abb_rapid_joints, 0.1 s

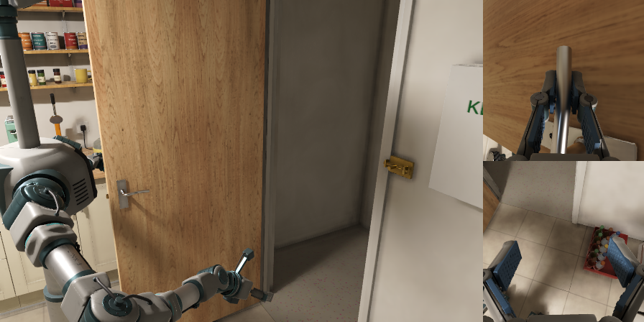R joints 54 61 -79 104 -145 24 39, 570 -243 1013, 71 39 -59, 49 -87 1, 96. L joints -29 54 53 50 -64 88 -33, 238 720 1015, 75 -43 -50, 17 -60 78, 14. Torso joints 522. Base. Camera 254 -1085 1735, 28 90 -33, 95 -30 0
T_ROB_R: MoveAbsJ [53.6,61.4,-79.0,104.3,-145.0,24.2,38.9], vmax, fine, tool0;
T_ROB_R: g_MoveTo 95.9;
T_ROB_L: MoveAbsJ [-29.3,53.9,52.8,50.4,-64.3,87.9,-33.0], vmax, fine, tool0;
T_ROB_L: g_MoveTo 14.5;
Set_torso [522.4];
Set_base [0.0,0.0,0.0];

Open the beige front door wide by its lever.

T_ROB_R: MoveAbsJ [53.6,61.5,-78.9,104.5,-145.1,24.3,39.0], vmax, fine, tool0;
T_ROB_L: MoveAbsJ [-29.8,53.3,53.6,50.8,-64.2,88.1,-33.5], vmax, fine, tool0;
T_ROB_L: g_MoveTo 54.6;
Set_base [0.0,0.1,0.0];
